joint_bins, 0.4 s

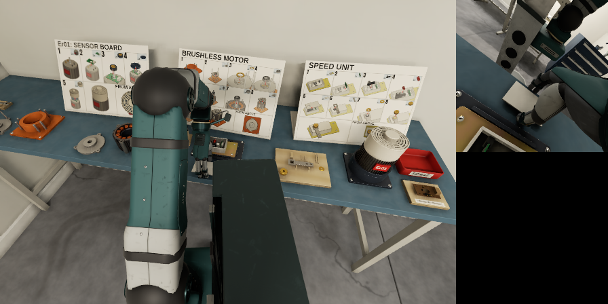R joints 96 36 95 87 -171, -6 -401 18, -9 3 -100, 24 97 0, 62, tips 15 8 124, 24 85 126, 7 86 125. Torso joints 490. Base. Head -92 48. Camera -63 94 641, -2 -67 -74, -100 4 0

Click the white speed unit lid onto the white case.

128 110 130 144 128 163 128 128 128 128 128 128 128 127 128 128 128 128 128 128 128
